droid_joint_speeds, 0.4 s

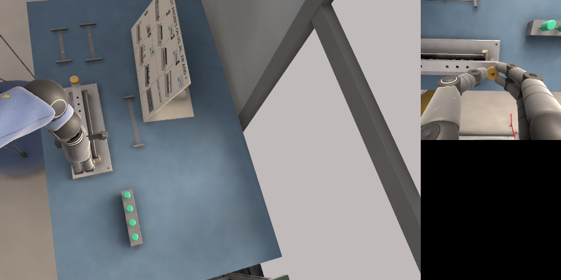R joints 133 55 -136 122 -71 15 -137, 626 -392 981, -1 -1 -100, 29 -96 0, 14, tips 0 -18 176, 15 18 178, -15 19 177. Torso joints 650. Base. Camera 876 -682 2002, 13 36 -93, 99 6 16

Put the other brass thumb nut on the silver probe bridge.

[-0.12, 0.05, 0.13, 0.00, -0.08, -0.04, -0.30, 1.00, 0.000, 0.000, 0.000, 0.000, 0.000, 0.000, 0.000, 0.000, 0.000, 0.000, 0.000, 0.000, 0.000]
